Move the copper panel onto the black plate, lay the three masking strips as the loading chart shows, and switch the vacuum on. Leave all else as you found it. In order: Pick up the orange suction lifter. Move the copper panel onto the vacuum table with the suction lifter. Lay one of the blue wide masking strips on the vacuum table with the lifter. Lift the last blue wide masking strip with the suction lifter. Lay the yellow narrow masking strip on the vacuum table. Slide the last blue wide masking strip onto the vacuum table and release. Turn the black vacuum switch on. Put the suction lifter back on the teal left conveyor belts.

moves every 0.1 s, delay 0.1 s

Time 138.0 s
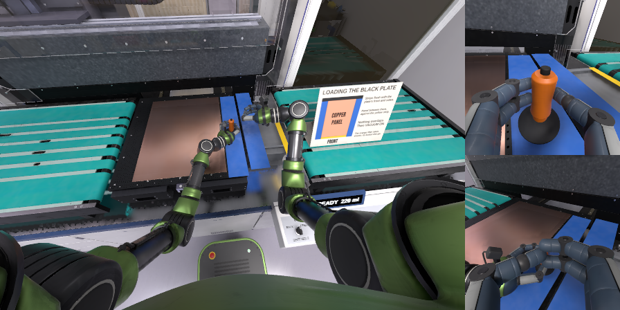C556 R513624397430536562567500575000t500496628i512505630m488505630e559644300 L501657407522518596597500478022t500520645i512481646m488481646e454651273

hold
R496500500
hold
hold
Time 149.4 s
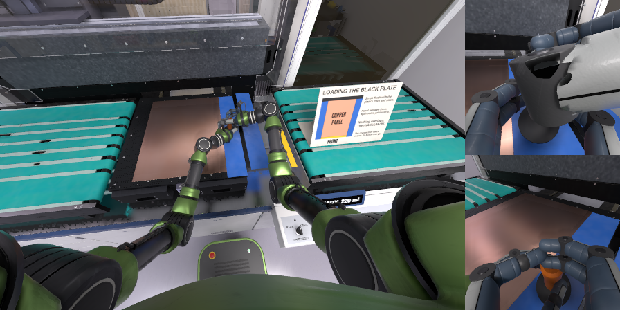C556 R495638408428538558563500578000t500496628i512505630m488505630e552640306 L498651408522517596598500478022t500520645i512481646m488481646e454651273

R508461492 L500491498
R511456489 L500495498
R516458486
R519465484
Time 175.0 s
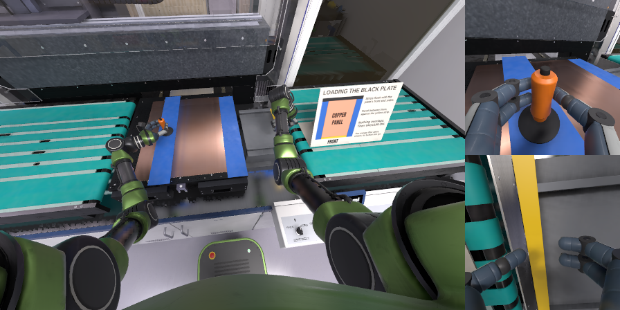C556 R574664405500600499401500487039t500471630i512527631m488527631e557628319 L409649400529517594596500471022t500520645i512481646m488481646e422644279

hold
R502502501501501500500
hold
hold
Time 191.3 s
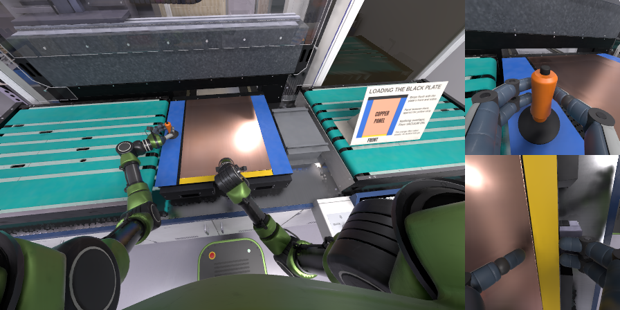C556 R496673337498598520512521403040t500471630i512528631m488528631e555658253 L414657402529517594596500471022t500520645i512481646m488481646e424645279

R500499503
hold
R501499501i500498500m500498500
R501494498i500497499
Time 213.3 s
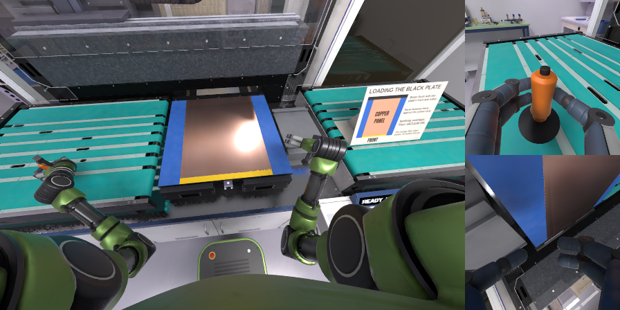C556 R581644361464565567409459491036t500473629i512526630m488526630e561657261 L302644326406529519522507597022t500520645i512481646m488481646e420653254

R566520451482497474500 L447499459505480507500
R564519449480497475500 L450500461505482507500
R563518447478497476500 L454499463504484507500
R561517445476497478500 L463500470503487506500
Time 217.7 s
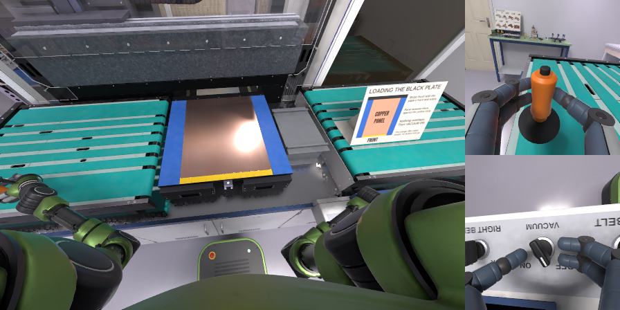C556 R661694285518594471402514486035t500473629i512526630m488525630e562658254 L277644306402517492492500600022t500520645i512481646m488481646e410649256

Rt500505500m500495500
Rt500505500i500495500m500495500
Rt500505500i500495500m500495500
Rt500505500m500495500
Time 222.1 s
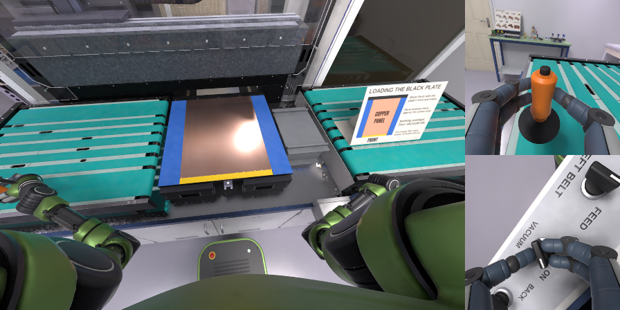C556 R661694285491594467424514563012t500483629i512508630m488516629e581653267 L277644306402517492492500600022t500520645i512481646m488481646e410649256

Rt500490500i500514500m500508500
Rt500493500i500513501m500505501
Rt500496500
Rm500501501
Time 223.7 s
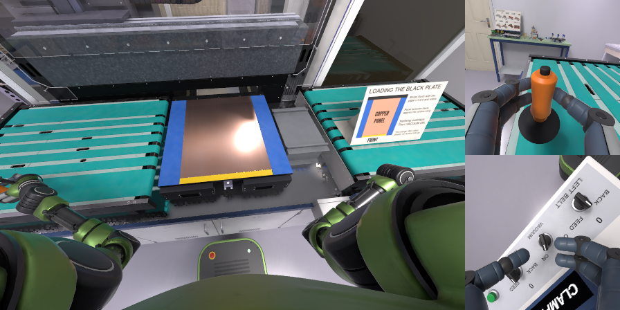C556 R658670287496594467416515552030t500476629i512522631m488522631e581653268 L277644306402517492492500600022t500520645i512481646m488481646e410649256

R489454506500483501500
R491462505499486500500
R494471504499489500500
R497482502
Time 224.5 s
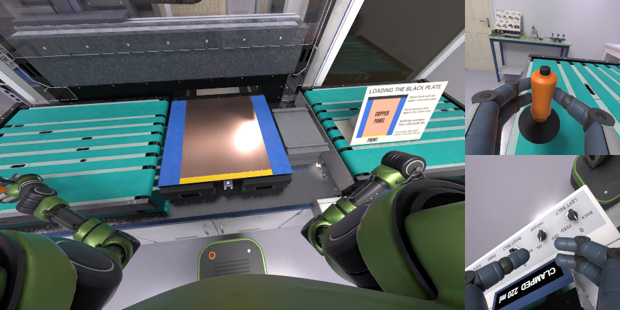C556 R655657289501594466408515537030t500476629i512522631m488522631e581653270 L277644306402517492492500600022t500520645i512481646m488481646e410649256

hold
B499502499
B496505496
B493509493
R499499497501500500500 B491513491
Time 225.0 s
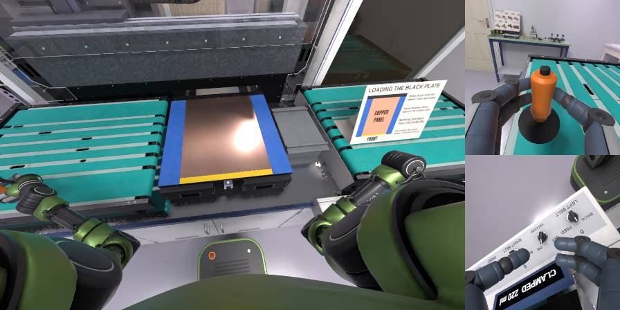C556 R655657289501594465408515537030t500476629i512522631m488522631e581653269 L277644306402517492492500600022t500520645i512481646m488481646e409649255

B488518488
B486521485
B483524483
B481528481
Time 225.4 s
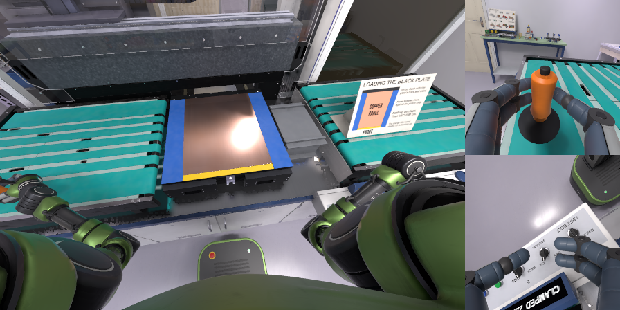C556 R655657289501594466408514537030t500476629i512522631m488522631e581653269 L277644306402517492492500600022t500520645i512481646m488481646e410649255

B479532478
B477535476
B474538474
B472541471
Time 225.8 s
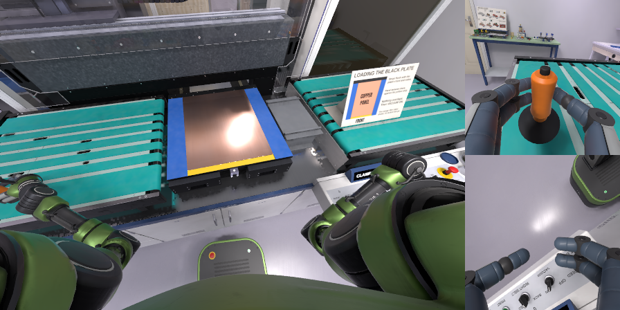C556 R655657289501594466408514537030t500476629i512522631m488522631e581653269 L277644306402517492492500600022t500520645i512481646m488481646e410649255

B471544469
R500499499 B469547467
B467549466
B466551464
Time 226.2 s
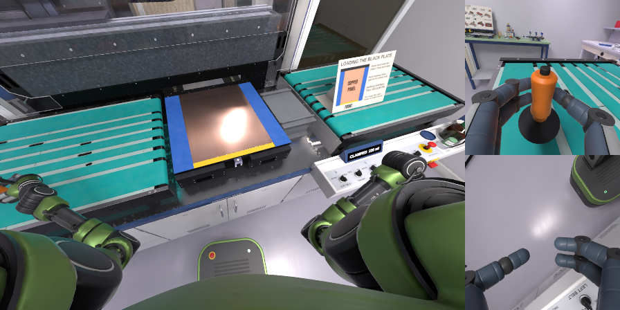C556 R655657289501594466408514537030t500476629i512522631m488522631e581653269 L277644306402517492492500600022t500520645i512481646m488481646e410649256

B465554463
B464556462
B463557460
B462559459
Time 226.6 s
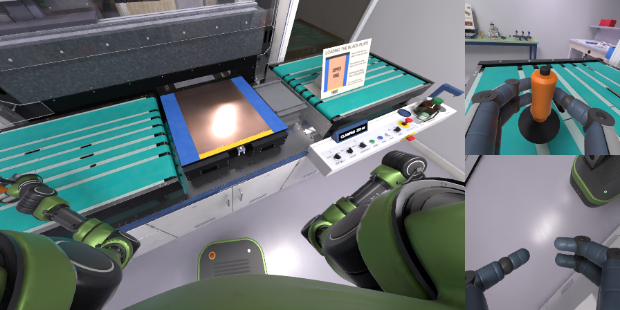C556 R655657289501594466408514537030t500476629i512522631m488522631e583653274 L277644306402517492492500600022t500520645i512481646m488481646e412649257

B460560458
B460561458
B460562458
B460562457
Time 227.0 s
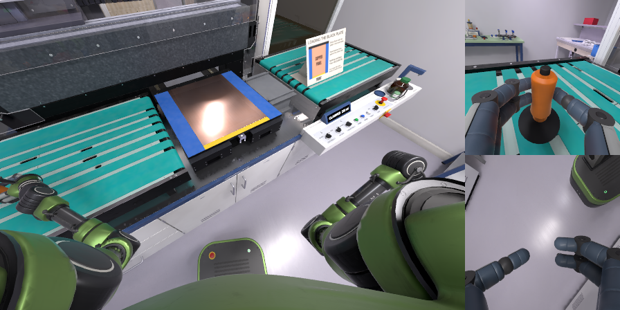C556 R655657289501594466408514537030t500476629i512522631m488522631e581653270 L277644306402517492492500600022t500520645i512481646m488481646e410649256

B459562456
B459563457
B460563457
B460562457
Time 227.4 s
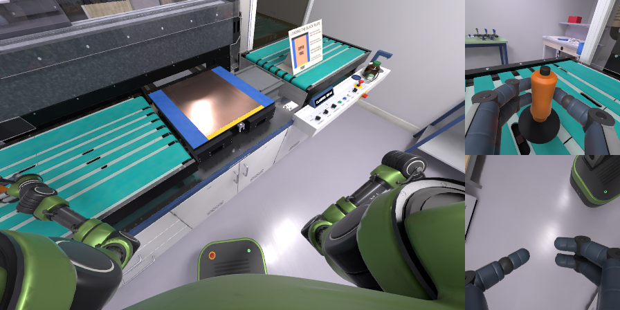C556 R655657290501594466408514537030t500476629i512522631m488522631e581653270 L277644306402517492492500600022t500520645i512481646m488481646e410649256

B460560458
B461559459
B462558460
B463557461
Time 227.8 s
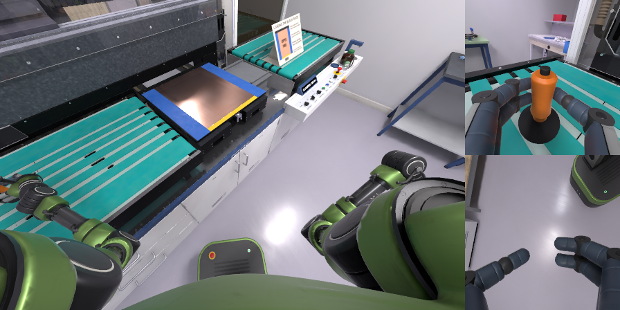C556 R655657290501594466408514537030t500476629i512522631m488522631e581653270 L277644307402517492492500600022t500520645i512481646m488481646e410649256

B464555462
B465553463
B466551464
B468549466
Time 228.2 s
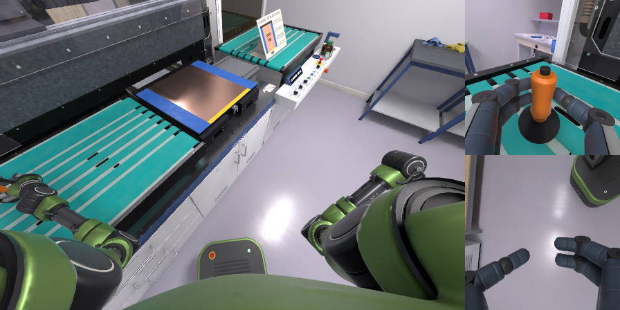C556 R655657290501594466408514537030t500476629i512522631m488522631e582653270 L277644307402517492492500600022t500520645i512481646m488481646e410649256

B470546468
B472543470
B473540472
B475537474
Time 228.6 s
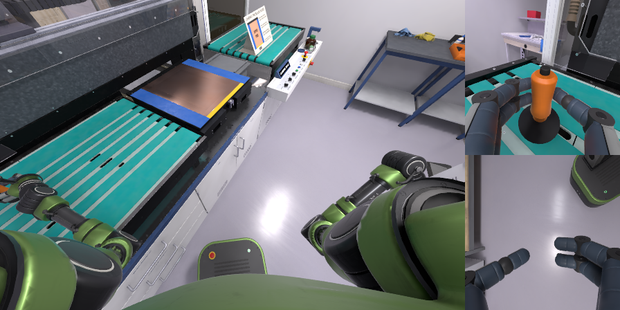C556 R655657289501594466408514537030t500476629i512522631m488522631e582653270 L277645307402517492492500600022t500520645i512481646m488481646e410649256

B477534477
B479530479
B482527481
B484523484
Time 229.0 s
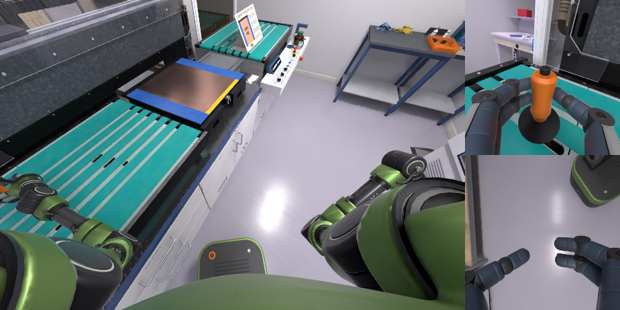C556 R655657290501594466408514537030t500476629i512522631m488522631e583653272 L277645307402517492492500600022t500520645i512481646m488481646e411649257

B487519486
B489516489
B492512492
B494508494
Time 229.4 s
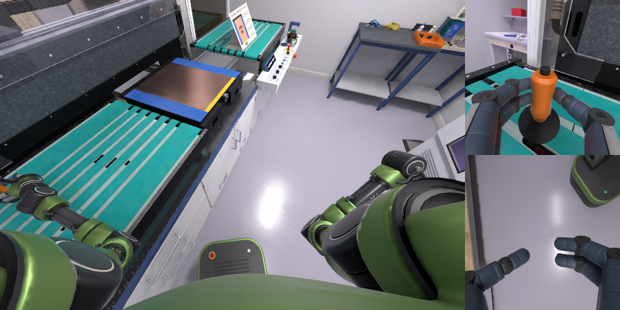C556 R655657290501594466408514537030t500476629i512522631m488522631e582653270 L277645307402517492492500600022t500520645i512481646m488481646e410649256

hold
B499501499
B500501500
B499502499
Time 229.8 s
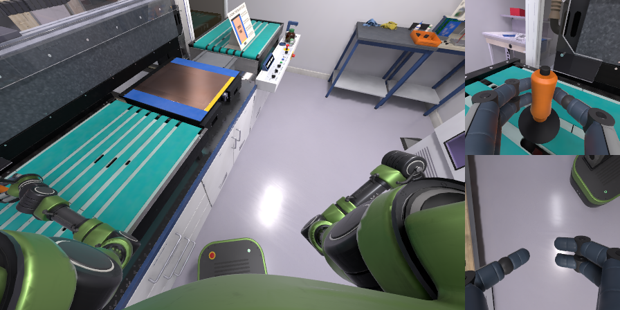C556 R655657289501594466408514537030t500476629i512522631m488522631e581653269 L277644306402517492492500600022t500520645i512481646m488481646e410649256

B498502498
B498503498
B497504498
B497505497
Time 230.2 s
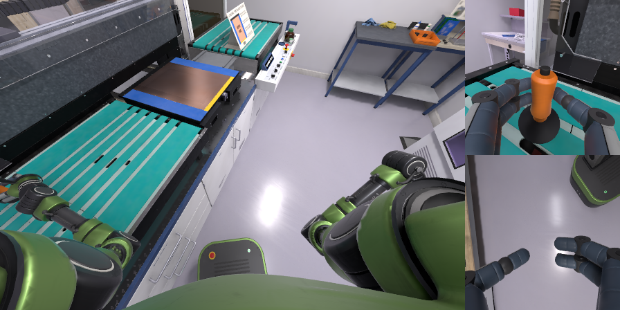C556 R655657289501594466408514537030t500476629i512522631m488522631e581653270 L277644306402517492492500600022t500520645i512481646m488481646e410649256

B497505496
B496505496
B495506496
B495507495
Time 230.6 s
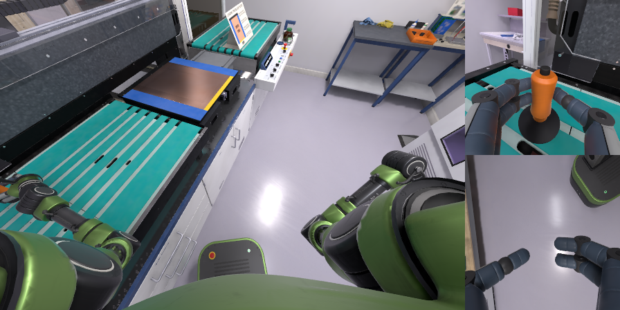C556 R655657289501594466408514537030t500476629i512522631m488522631e581653269 L277644306402517492492500600022t500520645i512481646m488481646e410649255

B495507495
B495508495
B495508494
B494508494
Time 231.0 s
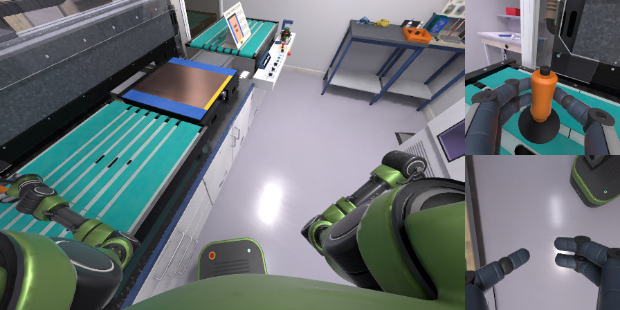C556 R655657289501594466408514537030t500476629i512522631m488522631e581653270 L277644306402517492492500600022t500520645i512481646m488481646e410649256

B494508494
B494509494
B494509494
B494509494
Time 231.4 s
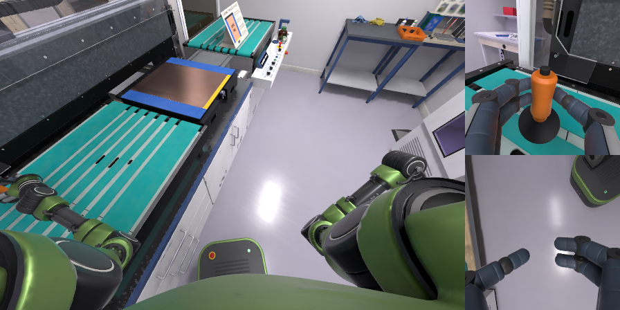C556 R655657289501594466408514537030t500476629i512522631m488522631e581653270 L277644306402517492492500600022t500520645i512481646m488481646e410649256

B494509494
B494509494
B494508494
B494508494
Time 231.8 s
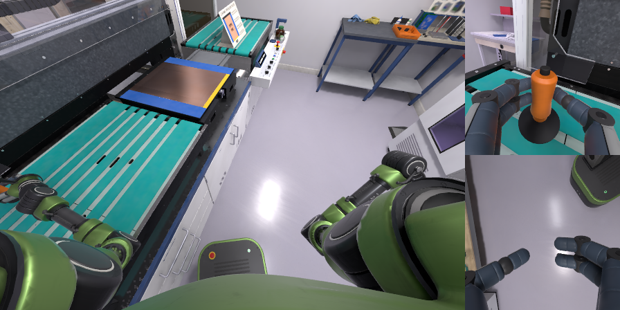C556 R655657289501594466408514537030t500476629i512522631m488522631e582653270 L277644306402517492492500600022t500520645i512481646m488481646e410649256

B494508494
B495507494
B495507495
B495507496
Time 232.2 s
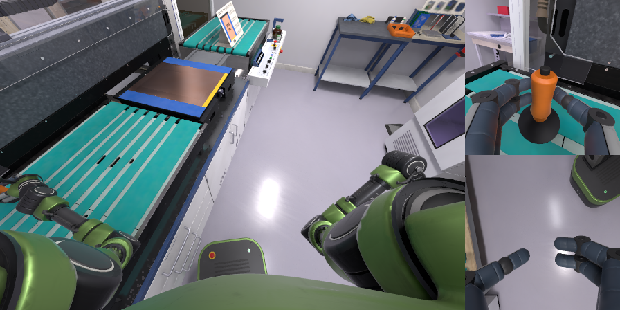C556 R655657289501594466408514537030t500476629i512522631m488522631e581653270 L277644306402517492492500600022t500520645i512481646m488481646e410649256

B496506496
B497505496
B497505496
B497504497
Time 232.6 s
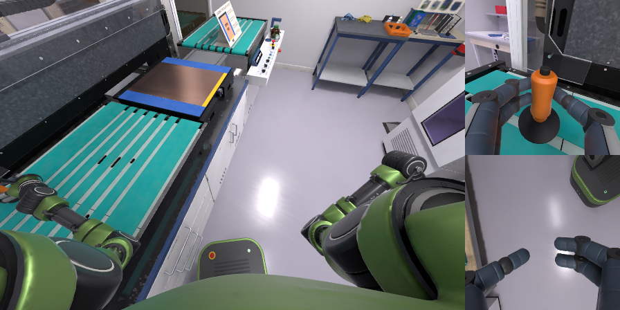C556 R655657289501594466408514537030t500476629i512522631m488522631e581653270 L277644306402517492492500600022t500520645i512481646m488481646e410649256

B497504498
B498503498
B498502498
hold
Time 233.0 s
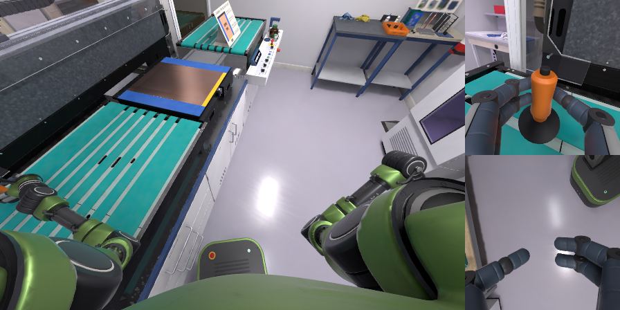C556 R655657289501594466408514537030t500476629i512522631m488522631e582653270 L277644306402517492492500600022t500520645i512481646m488481646e410649256

hold
hold
hold
hold
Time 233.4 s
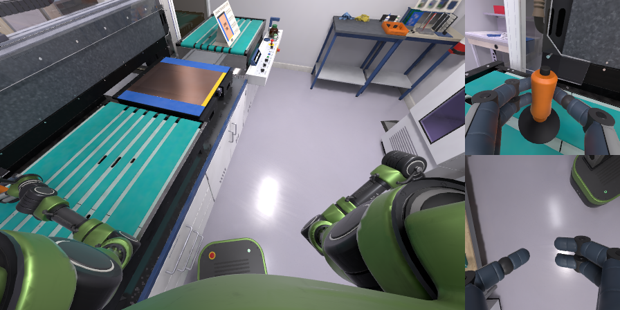C556 R655657289501594466408514537030t500476629i512522631m488522631e581653270 L277644306402517492492500600022t500520645i512481646m488481646e410649256

hold
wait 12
L493500492
L485501484
L474503472
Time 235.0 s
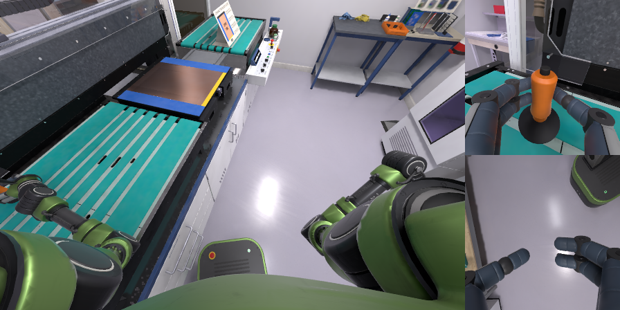C556 R655657289501594466408514537030t500476629i512522631m488522631e581653270 L275645304402517492492500600022t500520645i512481646m488481646e409648255

L466504464500501500500
L460505457
L456505454500501500500
L454505452500501500500
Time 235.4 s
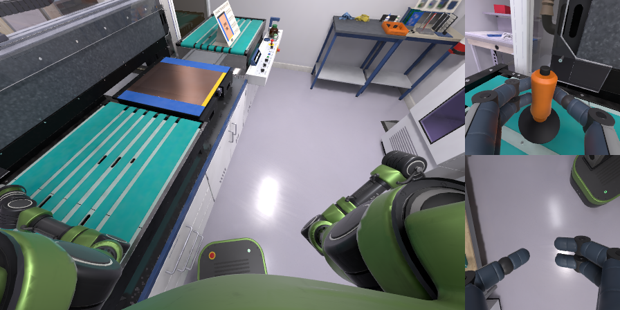C556 R655657289501594466408514537030t500476629i512522631m488522631e581653270 L263647292402517493493500600022t500520645i512481646m488481646e401645252

L454505451500501500500
L455505452500501500500
L458505455500501500500
L464507462500501500500
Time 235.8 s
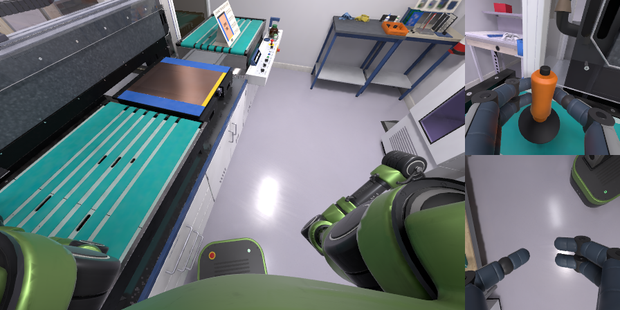C556 R655657289501594466408514537030t500476629i512522631m488522631e582653270 L248649277402517494494500600022t500520645i512481646m488481646e389637248

L473510470
L482513480
L490515488
L496516493
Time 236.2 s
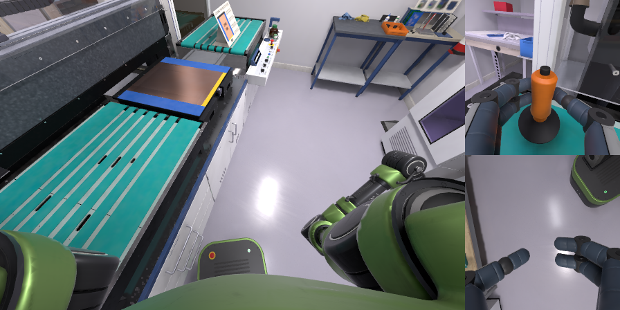C556 R655657289501594466408514537030t500476629i512522631m488522631e582653270 L240653269402517495495500600022t500520645i512481646m488481646e381630245

L499514496
L501510498
Li500525489
hold
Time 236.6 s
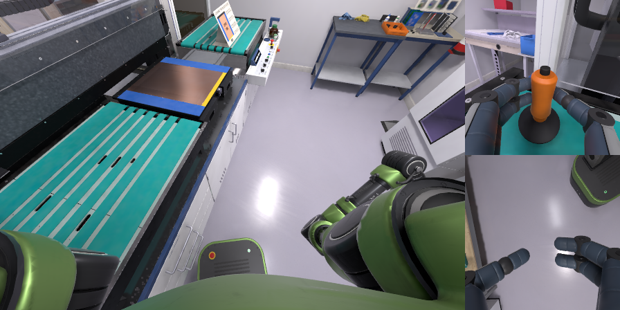C556 R655657289501594466408514537030t500476629i512522631m488522631e582653270 L240657268402517494494500600022t500520645i512481646m488481646e380629245

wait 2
Lt500485495i500513495m500513495
Lt500501500i500501500m500501500
Lt500501500i500499500m500499500
Lt500502500i500497500m500497500
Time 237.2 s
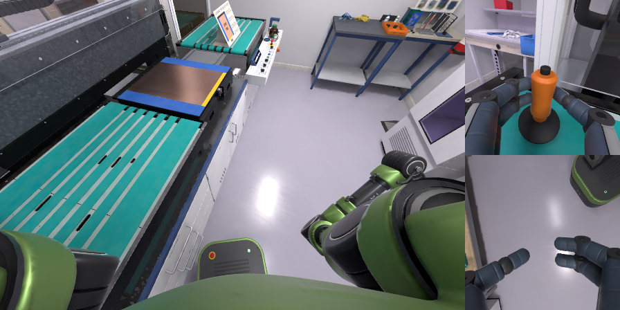C556 R655657289501594466408514537030t500476629i512522631m488522631e581653270 L240657268402518494494500600026t500523645i512479646m488480646e380629245

Lt500503500i500496500m500496500
Lt500508500i500492500m500492500
Lt500514500i500487500m500486500
Lt500511500m500488500
hold
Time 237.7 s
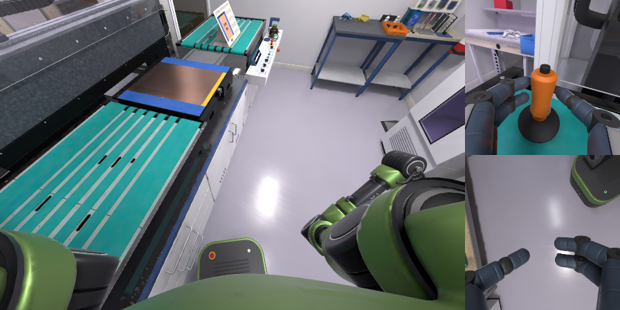C556 R655657289501594466408514537030t500476629i512522631m488522631e582653270 L240658268402518495494500600045t500532645i512470647m488470646e380629245

hold
Lt500501500
hold
L504498499
L510497500
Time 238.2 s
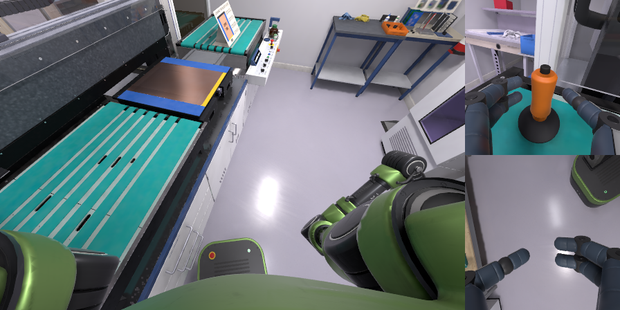C556 R655657289501594466408514537030t500476629i512522631m488522631e582653270 L240657268402518494494500600055t500536645i512465646m488465646e380629245

L518496500
L525495501
L529493500
L530490500
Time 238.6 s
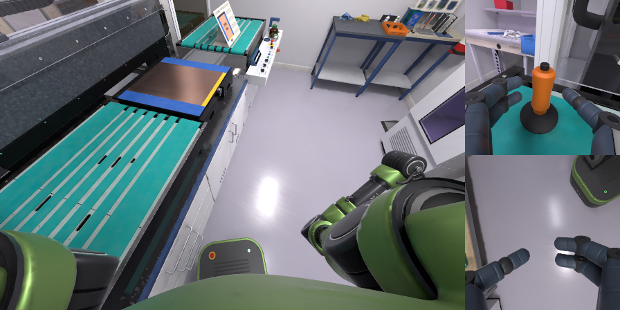C556 R655657289501594466408514537030t500476629i512522631m488522631e582653270 L246656269402518495494500600055t500536645i512465646m488465646e388637245

L532485500
L536477501
L539471501
L541466501
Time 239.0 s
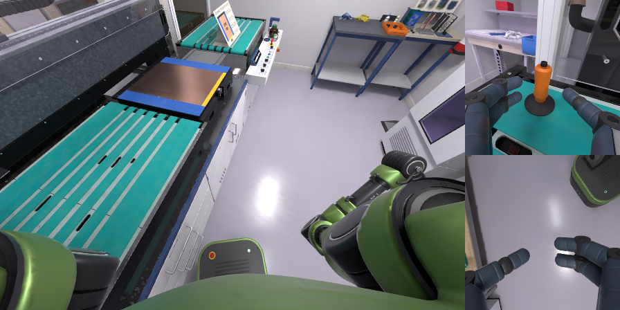C556 R655657289501594466408514537030t500476629i512522631m488522631e582653270 L256651269402518495495500600055t500536645i512465646m488465646e399645244

L538467500
L531473500
L522481500
hold
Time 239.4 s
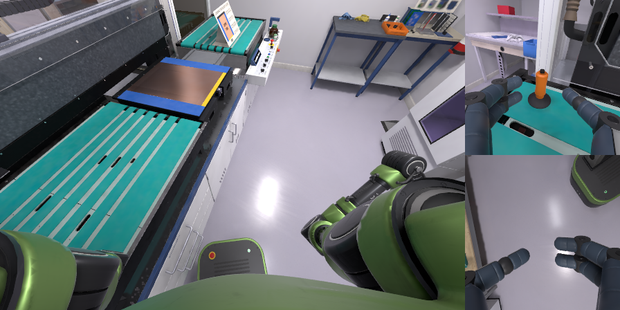C556 R655657289501594466408514537030t500476629i512522631m488522631e581653270 L268641270402518495494500600055t500536645i512465646m488465646e407649243

hold
hold
hold
hold
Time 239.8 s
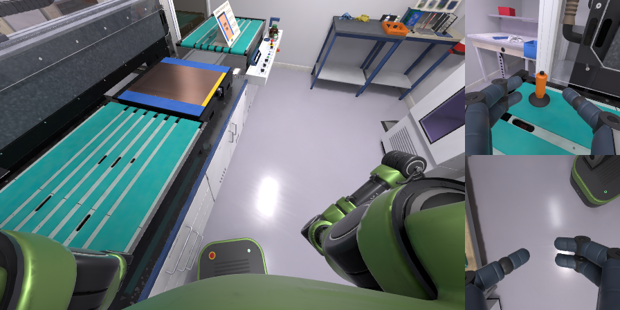C556 R655657289501594466408514537030t500476629i512522631m488522631e581653270 L270640270402518495494500600055t500536645i512465646m488465646e409650243

hold
hold
hold
hold
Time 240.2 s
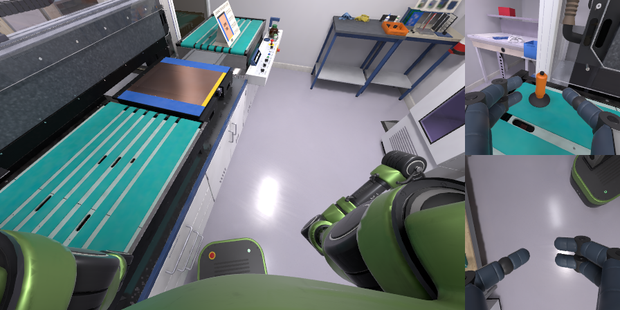C556 R655657289501594466408514537030t500476629i512522631m488522631e581653270 L270640270402517494494500600055t500536645i512465646m488465646e409650243

hold
hold
hold
hold
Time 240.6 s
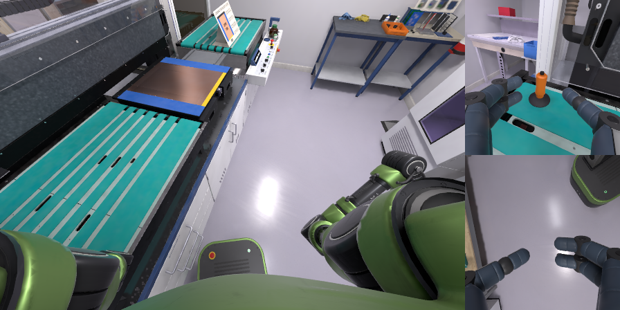C556 R655657289501594466408514537030t500476629i512522631m488522631e581653270 L270640270402517494494500600055t500536645i512465646m488465646e409650243

done
